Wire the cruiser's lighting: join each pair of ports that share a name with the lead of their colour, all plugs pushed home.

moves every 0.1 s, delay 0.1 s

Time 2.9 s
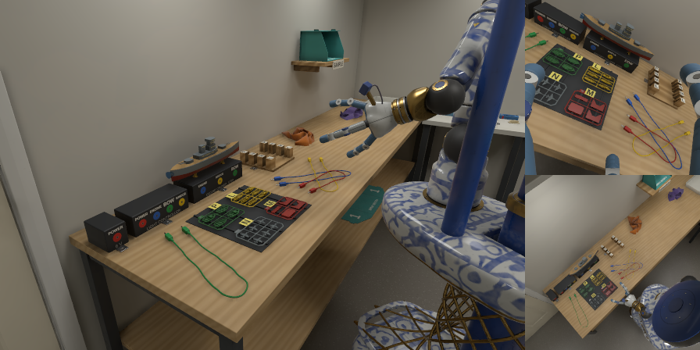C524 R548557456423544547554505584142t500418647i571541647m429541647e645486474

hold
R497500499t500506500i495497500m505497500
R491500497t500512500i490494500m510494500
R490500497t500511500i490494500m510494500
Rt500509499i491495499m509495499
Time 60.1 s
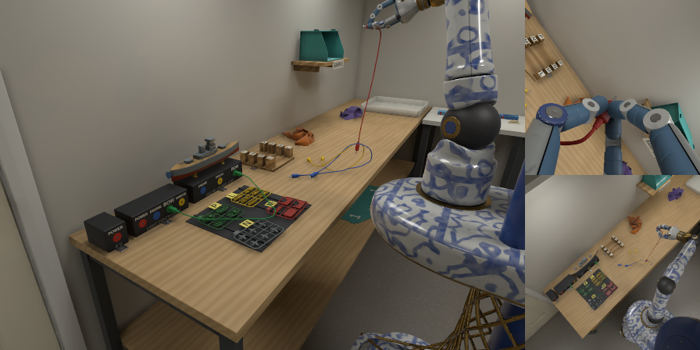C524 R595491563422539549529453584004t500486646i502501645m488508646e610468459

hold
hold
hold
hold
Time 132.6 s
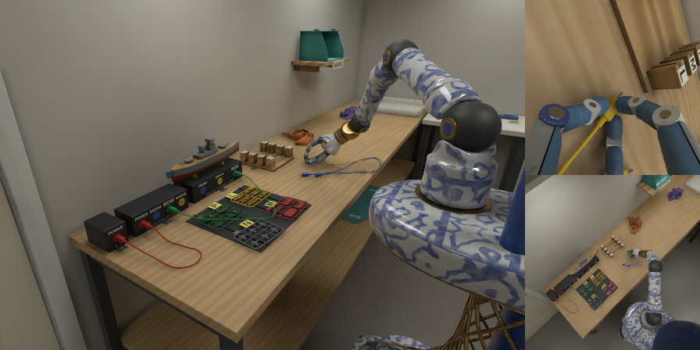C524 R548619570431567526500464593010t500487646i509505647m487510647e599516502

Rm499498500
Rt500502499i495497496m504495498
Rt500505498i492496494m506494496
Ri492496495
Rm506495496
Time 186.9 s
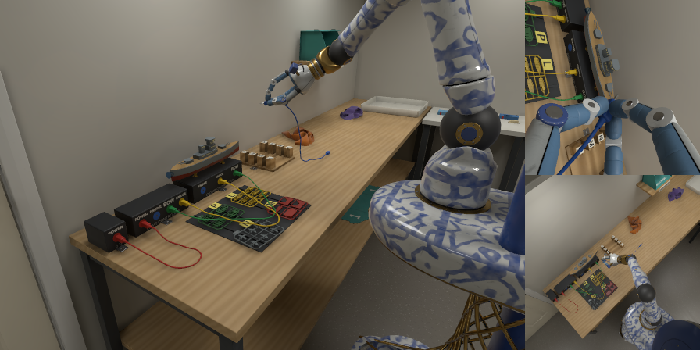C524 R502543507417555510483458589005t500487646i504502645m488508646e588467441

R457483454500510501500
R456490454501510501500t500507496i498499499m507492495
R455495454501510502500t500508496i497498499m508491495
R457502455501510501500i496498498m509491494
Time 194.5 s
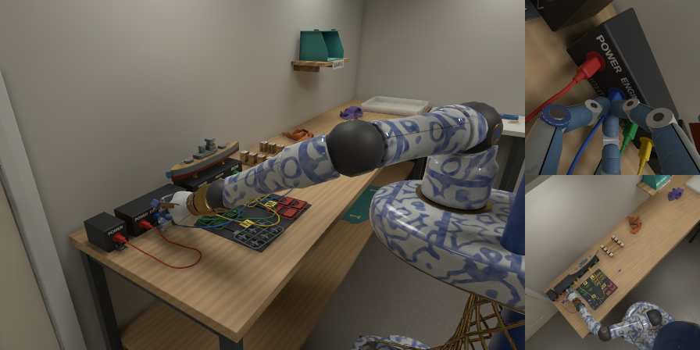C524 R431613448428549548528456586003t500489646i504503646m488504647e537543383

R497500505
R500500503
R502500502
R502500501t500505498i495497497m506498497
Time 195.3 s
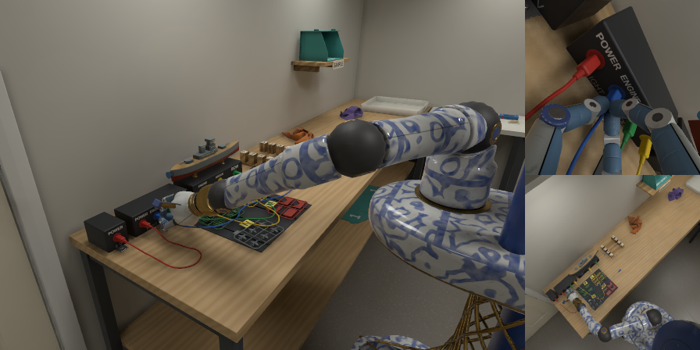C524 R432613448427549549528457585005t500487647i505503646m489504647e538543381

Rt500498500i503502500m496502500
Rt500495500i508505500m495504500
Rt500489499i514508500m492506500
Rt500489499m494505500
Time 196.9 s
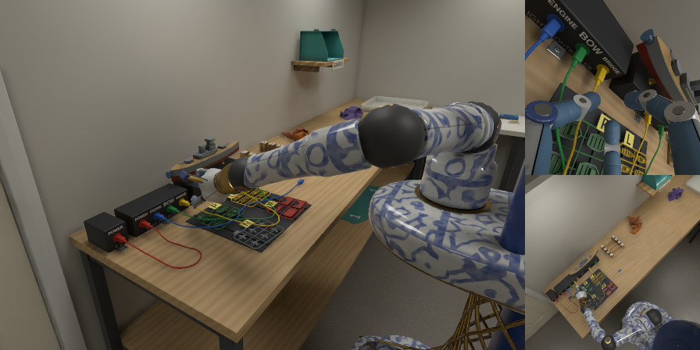C524 R461599461452551571558457569029t500477647i520511647m480511646e548535369

R551492538499528499500
R551494540499528499500
R550496541499527499500
R549498541499527499500
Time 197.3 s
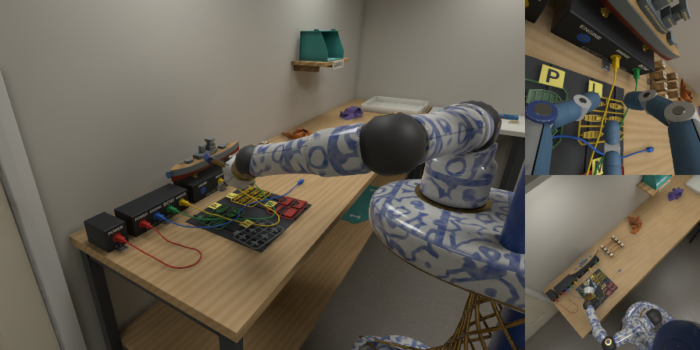C524 R482597477482553583579458544029t500477647i520511647m480511646e547538370

R549500542499527500500
R549503542499527500500
R549505542499527500500
R547508542498526500500
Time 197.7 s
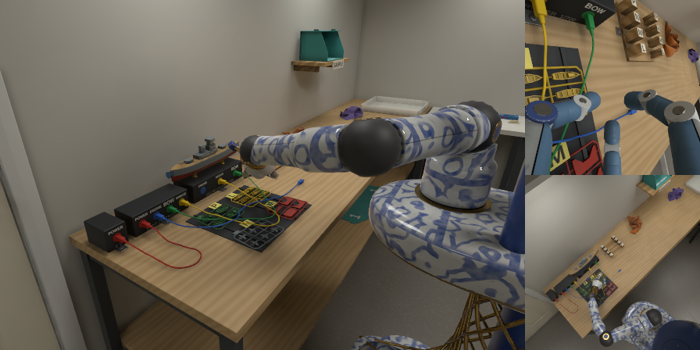C524 R504598495514555582590459513029t500477647i520511647m480511646e540541379

R546511542498525500500
R544515542499524500500
R537518536499520500500
R530520529499515500500
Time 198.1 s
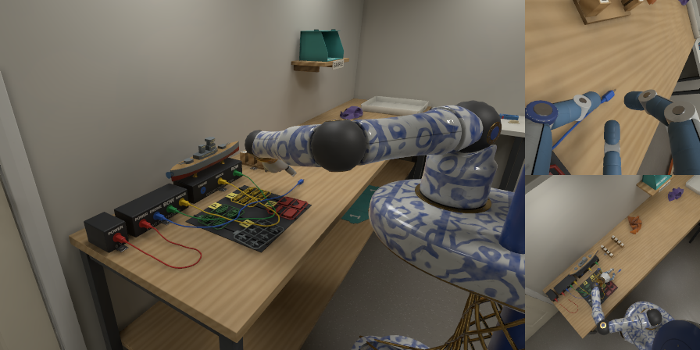C524 R522604511540557572589459483029t500477647i520511647m480511646e532546395

R519519520500508500500
R511516512500503500500
R505509505
hold
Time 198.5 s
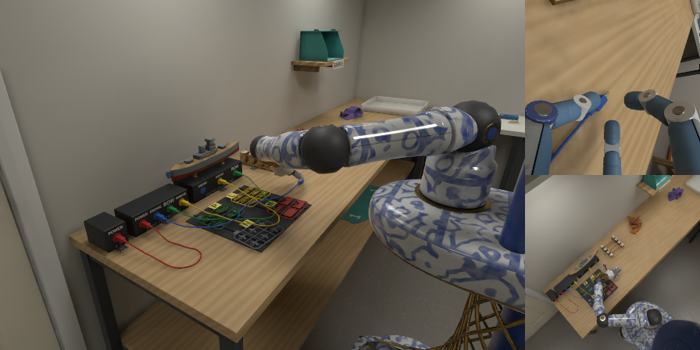C524 R528611517545557568588458477029t500477647i520511647m480511646e530551402

R500500500
hold
R501501501
R507508505500501500500
R512515510500502501500
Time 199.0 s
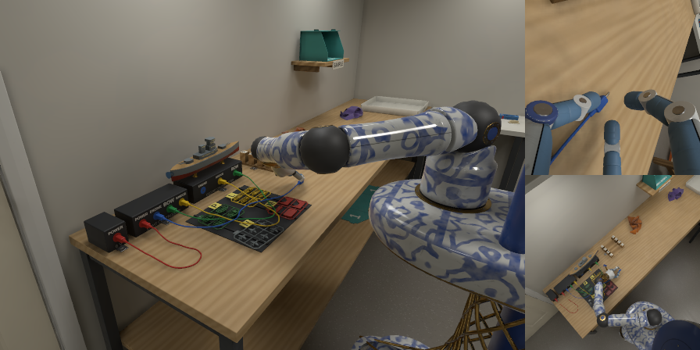C524 R529612518545557568588459476029t500477647i520511647m480511646e529551403

R511518509
R506517505
R502510502
hold
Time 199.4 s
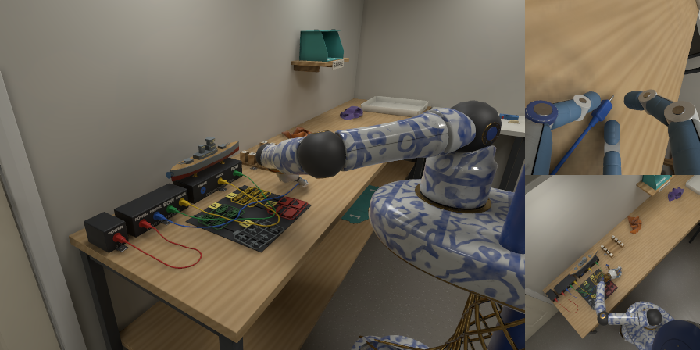C524 R532618520546558568588459475029t500477647i520511647m480511646e529555405

R501500500
hold
R500500500
R499501500
R500503500
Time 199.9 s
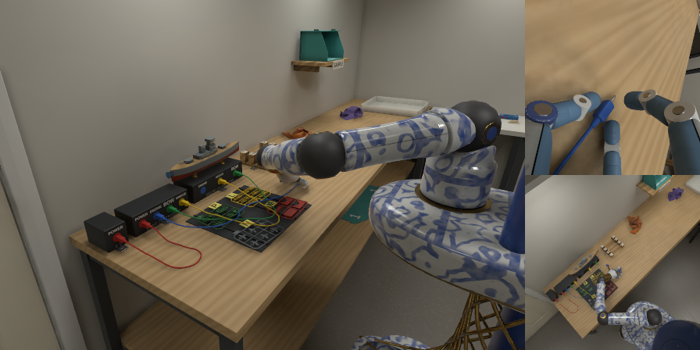C524 R532618520546558568588459475029t500477647i520511647m480511646e529555406

R500504500
R500503500
R501499500
R501499500
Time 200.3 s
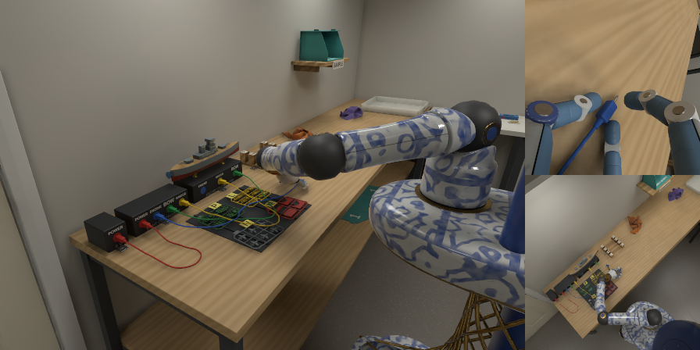C524 R532619520546558568588460475029t500478646i520511647m480511646e529555406

hold
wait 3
R501502500t500504500i496498500m503499500
R501503500500500499500t500505500i495498500m504498500
R501503500t500505500i495497500
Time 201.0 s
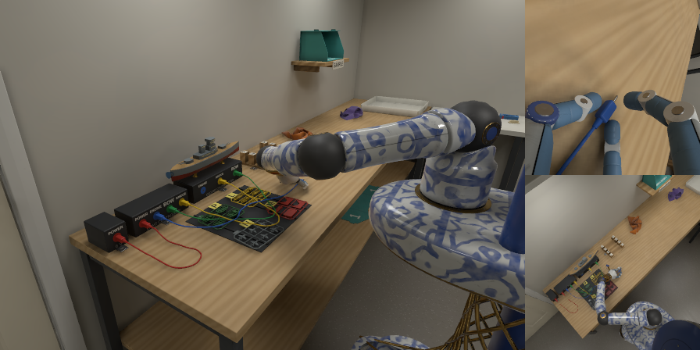C524 R532620520546557568588459475024t500481646i517510647m482510646e529556406

R501503500t500504500i495497500m504498500
Rt500504501i495497500m503498501
R500502500t500504501i495497500m503498501
Rt500499500i495497499m499499500
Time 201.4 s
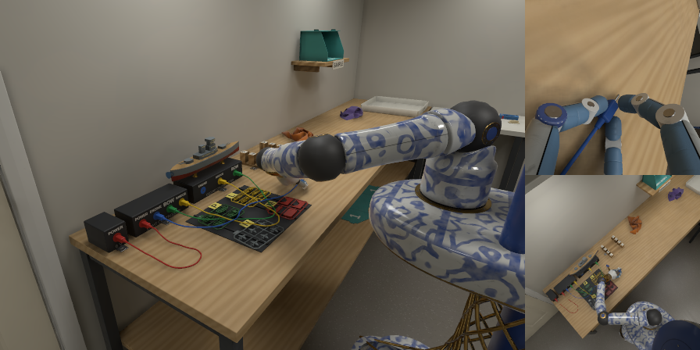C524 R532620520546557568588459475013t500487647i512507647m486510647e529556406

Rt500498500i495497500
Ri495497500
hold
Rt500499500i499499499m500498500
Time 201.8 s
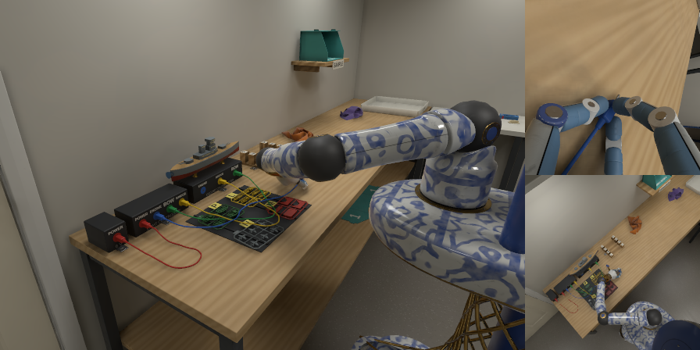C524 R532620520546557568588459475008t500487646i506503646m487509646e529556406

Rt500503499i495497497m504496498
Rt500506497i492495494m508493495
Rt500508497i491495494m510493495
R500499500
R498487499t500507497
R496473497
R494456495t500504498i498499499m505495497
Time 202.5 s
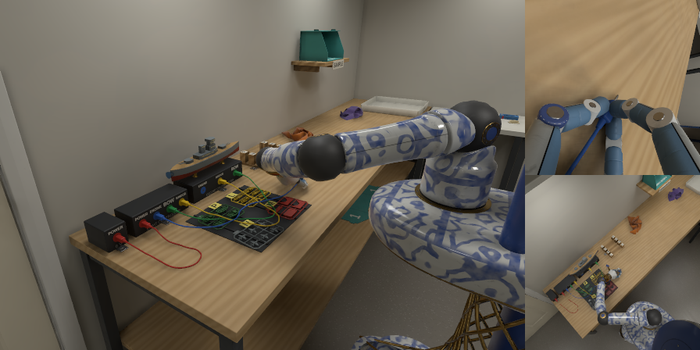C524 R532615520546557568588459475005t500488646i504502644m488509646e529553405

R490444494500499500500
R487439491501495500500t500505497m506494496
R484437488501491499500t500506497i496498498m507493496
R482438485501488499500t500507496m508493495
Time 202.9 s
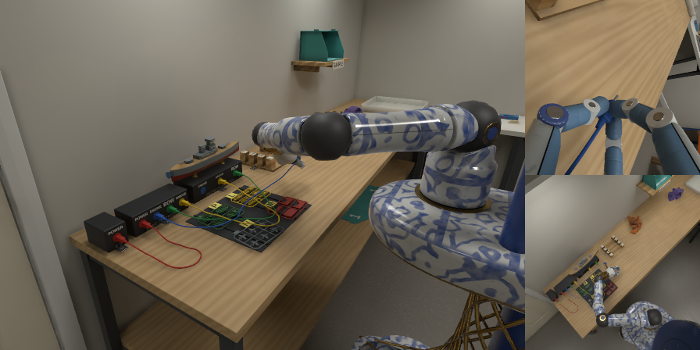C524 R528594517542557570589459480005t500487646i504502645m488509646e531537398

R479440483501485499500t500508496i495497497
R474443480501481499500m509492494
R470446477502478499500
R467454475502475499500i496498498
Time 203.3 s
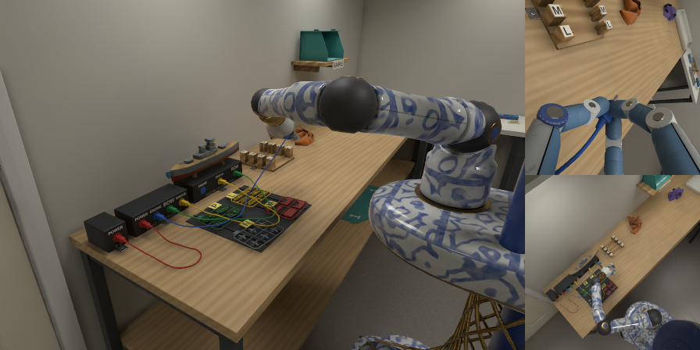C524 R518570510525556579591458501005t500488646i504502645m488508646e540521386

R464462474502472500500
R463472474502470500500
R463483475502471500500
R462495475502470500500
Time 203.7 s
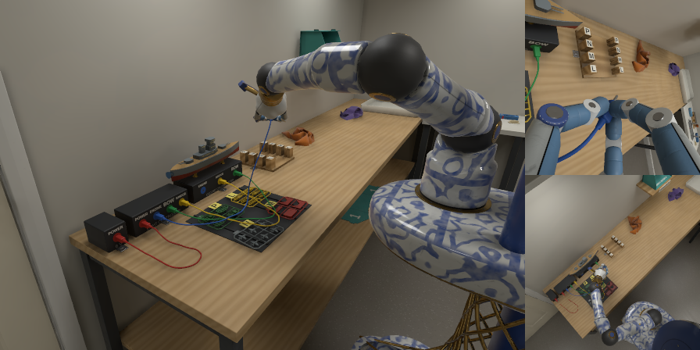C524 R502555499492554584583458535005t500488646i504502645m488508646e552505379

R462505477502470501500t500507497i498499499m507492496
R462518479502470501500t500508496i497498498m508491495
R462529480501471501500
R463541482501472501500
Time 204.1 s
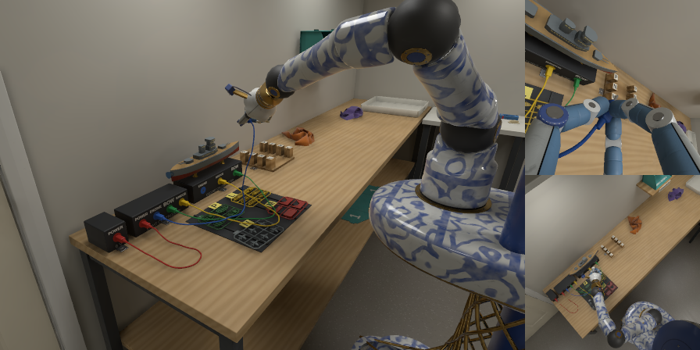C524 R485559490458551575562456565005t500487646i504502645m488508646e557494385

R466550485500474501500i497498499
R470557490499478501500e471508542
R475561494499482501500e466524534
R479565497499487501500
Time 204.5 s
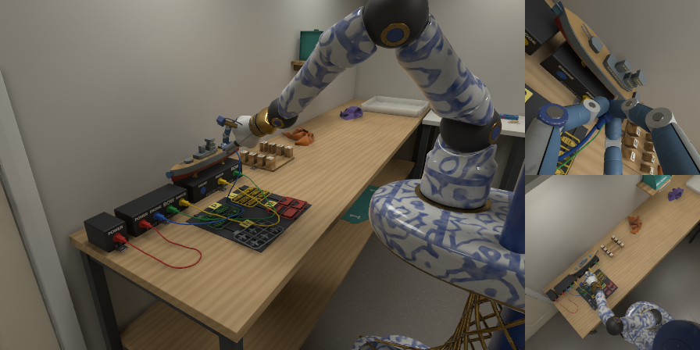C524 R470579484435549558538455581005t500487646i504502645m488508646e546497400

R484564501499492500500
R488559503499496500500
R492551504e478543508
R495539504e485534505
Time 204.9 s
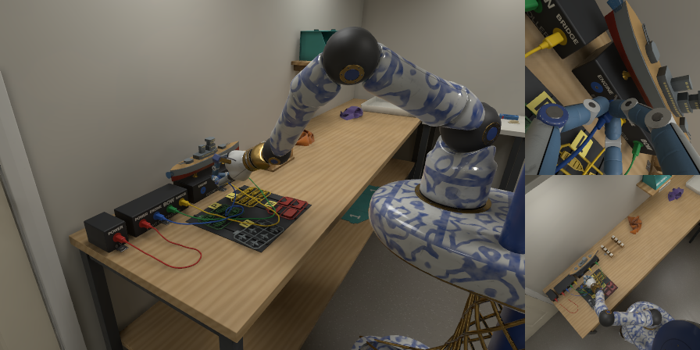C524 R463603483429548551530455584005t500487646i504502645m487508646e535515405

R498527503e491522503
R500514502i499499499m507492495e495512503
Rt500506497i500500499m506493496e498504501
hold
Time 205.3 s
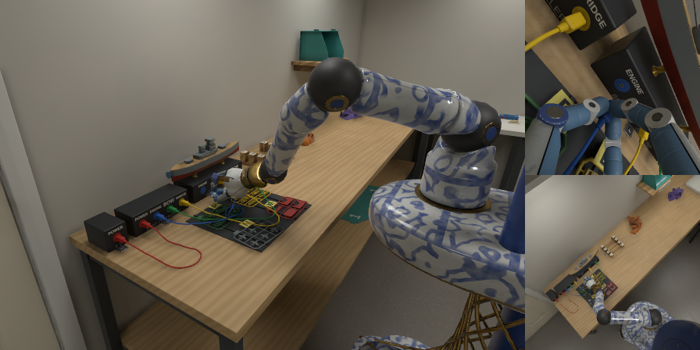C524 R462612484429548551530456585005t500487646i504502645m487508646e532521406

hold
hold
R495498502499500499500t500507497i498499500m507492495
R490497504t499509496i496498499m509491494
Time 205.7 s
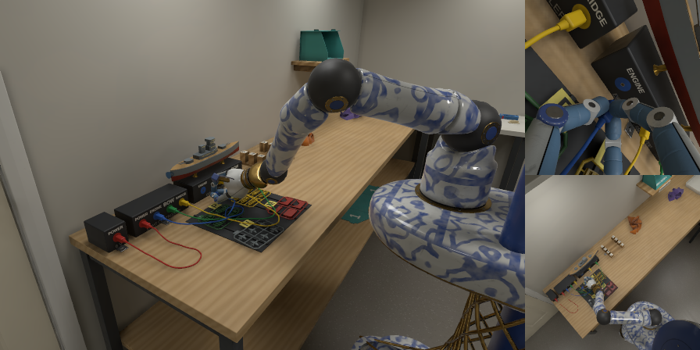C524 R462613484429549551530456585006t500487646i505502645m487508646e532521406

R490498505t499509495m509490493
R493499504
R495500503i497498498
R496501503
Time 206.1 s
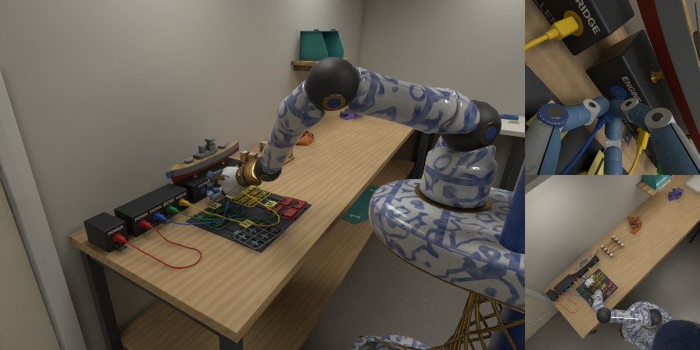C524 R458612486429550550530456585005t500487646i504502645m488508645e532521409

R498502504
R499503504
R498502503
R497501503
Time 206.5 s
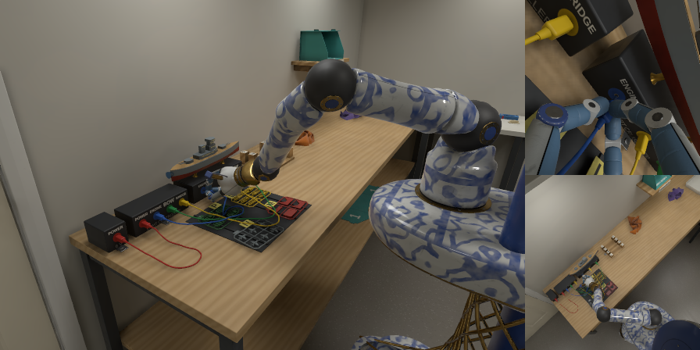C524 R457613488429550550530456585005t500487645i504502645m488508645e531522410

R496500503
R496499503
R495500503t499511494m511490492
R495500503t499513494i495497498m512489492
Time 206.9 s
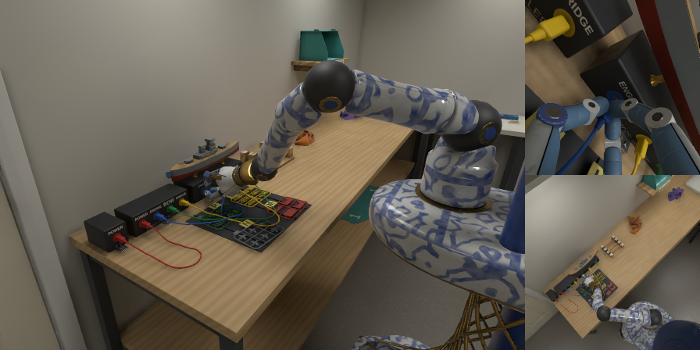C524 R456612488429550550530456585005t500487645i503501645m487507645e531522411

R495500503t499514493i494496497m514488491
R495500503t499514493
Rt499513493
R496501503t499513493i496497498
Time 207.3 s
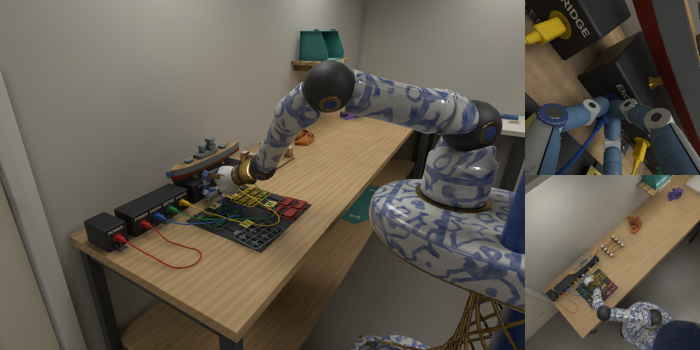C524 R455612489429550550529456585004t500488645i503501644m487507645e531522412

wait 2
Rt499507497i498499499m508494496
R497501502t500499500i499500500m501500500
Ri501501500m499500500
R498501501t500498500i502501500m499500500
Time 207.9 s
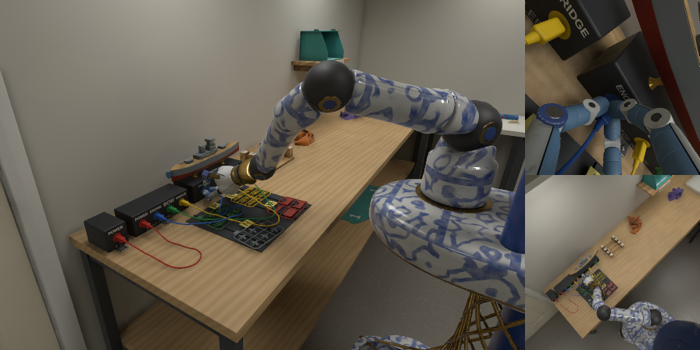C524 R454612489429550550530456585005t500486646i502501644m486508646e531523412

Ri503501500m498500499
R502500499t500498500i503502501m498501500
R505501498500499500500t500497500i503502501m497501500e501500496
R508502496i502501500
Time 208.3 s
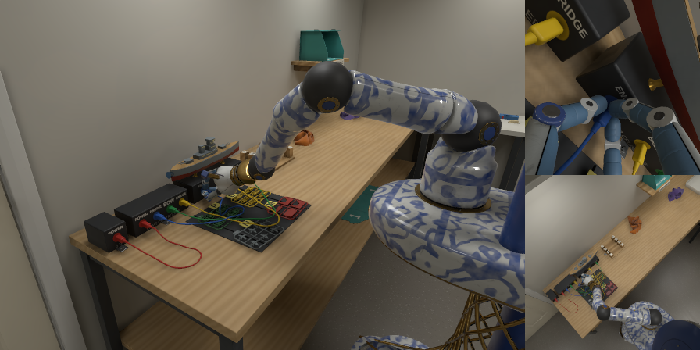C524 R454613489429550550530456585010t500484646i505502645m484509645e531523412

R509503494500499501500t500499500i506504501
R509503494500499501500t500501501i500501502m501500501
R508503496t500503501i499500502m503499501
R505502498500499500500t500504501
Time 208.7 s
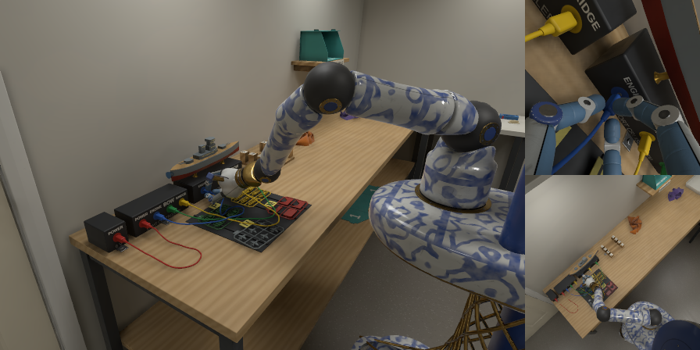C524 R458614487428549549528457585014t500483647i509505647m483509646e531523410

Rt500505500i501500500m504498500
Rt500505500i500500499m504497500
Rt500506500i500500499m504497500
R500500501t500505500m504497500
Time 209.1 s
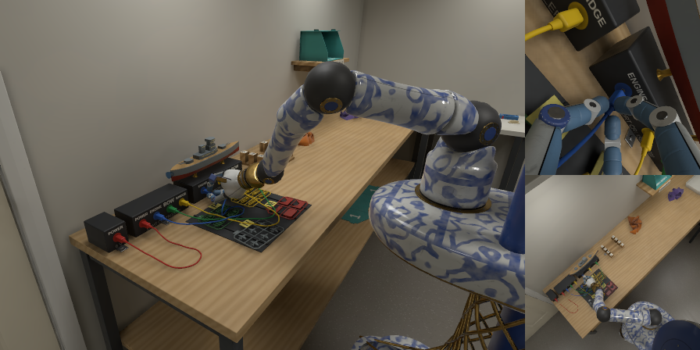C524 R459614486427549548528457586009t500489647i509506647m487507647e531523410

R498499502t500500499m505498500
R497498503t500504498i496497498m504498498
R495498504t500509495i489493494m510494494
R494498505t500509497i491494495m508495495
